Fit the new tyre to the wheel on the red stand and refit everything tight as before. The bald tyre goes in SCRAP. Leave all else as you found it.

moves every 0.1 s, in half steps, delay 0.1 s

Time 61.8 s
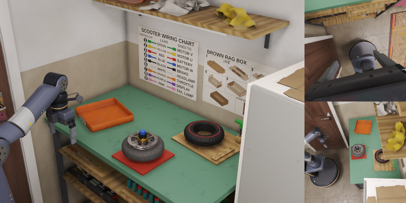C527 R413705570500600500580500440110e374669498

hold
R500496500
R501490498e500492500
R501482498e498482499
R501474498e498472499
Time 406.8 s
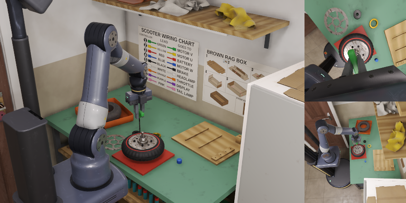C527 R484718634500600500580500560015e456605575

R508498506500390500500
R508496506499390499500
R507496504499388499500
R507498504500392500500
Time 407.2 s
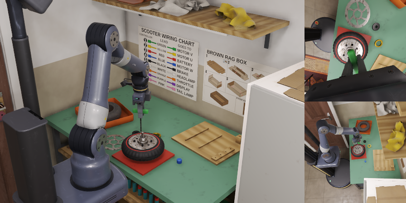C527 R486718636500600500508500600015e457605576

R508498506500392500500
R508498506501398499500
R506498503501436499500
R501498499500478500500
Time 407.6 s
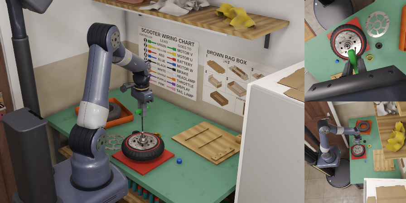C527 R487718637500600500434500575015e457606577

hold
hold
R500510497500498500500
R500522497
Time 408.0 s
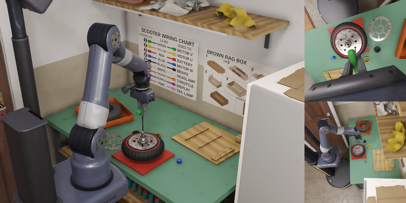C527 R487718637500600500427500568015e457606577

R499526499
R499522499
R500518500
R501516499
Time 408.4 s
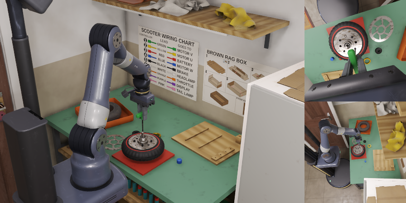C527 R487723637500600500426500568015e459607580

hold
hold
hold
R500500497501548501500
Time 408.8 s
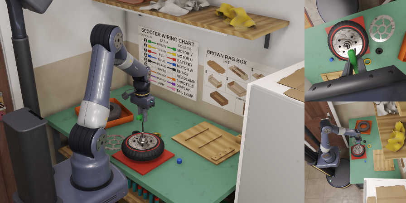C527 R487725638501600500426500568015e459608581

R501500496501598501500
R501500496500616503500
R501500496500618503500
R500500494500620500500
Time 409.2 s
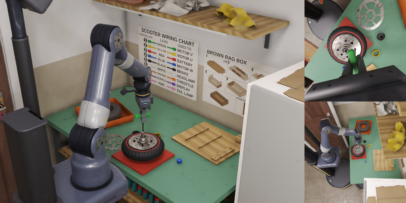C527 R488725637500600500486500599015e460608581

R499500496500620500500
R499500496500620500500
R499500496501616501500
R499500496501618501500
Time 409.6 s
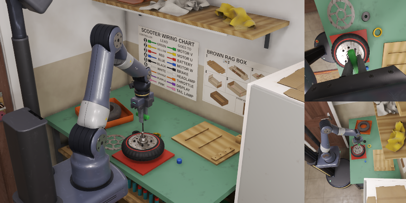C527 R487725637500600500568500573015e459608581

R497500497500620503500
R499500499499618501500
R497500500499618501500
R497500500500620500500
